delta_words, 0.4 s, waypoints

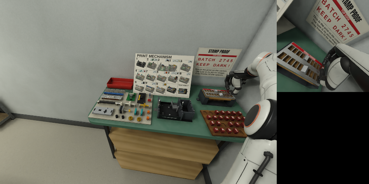R 615 452 603, 15 99 -2, 19 -1 98, 5, tips 24 48 155, 25 84 157, 9 64 89, -14 61 80, -31 60 72. Base. Camera 535, 0 60 80, 100 0 0

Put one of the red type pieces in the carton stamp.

R right 0 open 3t500498500i500504500m500498506r500498505l501497503 B500500501
